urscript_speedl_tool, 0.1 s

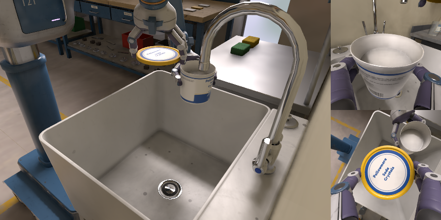R -16 227 582, 4 92 40, 99 1 -13, 108, tips 0 -61 147, 12 65 148, -12 65 148. L 105 353 682, 22 22 -95, -97 -1 -22, 96, tips 0 57 146, 12 -56 147, -12 -56 147. Camera 1297, 1 57 82, 100 -1 0

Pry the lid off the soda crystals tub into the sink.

speedl(in_tool([0.000, 0.000, 0.000, 0.00, 0.00, 0.00]), a=5) # right
rq_move(66) # right
set_thumb([0.000, 0.000, 0.000]) # right
set_index([0.000, 0.000, 0.000]) # right
set_middle([0.000, 0.000, 0.000]) # right
speedl(in_tool([-0.007, -0.203, -0.081, 0.18, 0.02, -0.05]), a=5) # left
rq_move(92) # left
set_thumb([0.000, 0.000, 0.000]) # left
set_index([0.000, 0.000, 0.000]) # left
set_middle([0.000, 0.000, 0.000]) # left
